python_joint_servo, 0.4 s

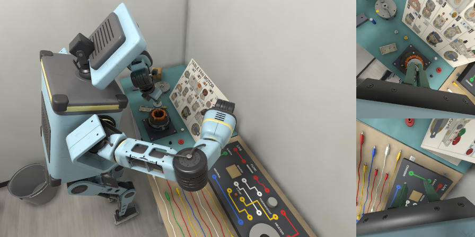R joints 139 58 -117 100 -77 84 -83, 496 -355 1013, -1 -1 -100, 86 52 -1, 42. L joints 144 1 -99 115 98 -86 -47, 360 -31 1063, 38 15 -91, 38 -92 0, 7. Torso joints 439. Base. Camera 50 -741 1794, 35 56 -75, 86 -50 3
right.servo_j([2.430, 1.006, -2.050, 1.741, -1.347, 1.463, -1.450])
right.gripper.move(0.042)
left.servo_j([2.519, 0.011, -1.733, 1.999, 1.708, -1.504, -0.823])
left.gripper.move(0.007)
torso.move(0.439)
base.move(0.000, 0.000, 0.000)

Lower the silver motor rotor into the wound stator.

right.servo_j([2.431, 1.007, -2.050, 1.742, -1.348, 1.463, -1.449])
left.servo_j([2.466, -0.015, -1.787, 2.013, 1.639, -1.471, -0.775])
left.gripper.move(0.000)
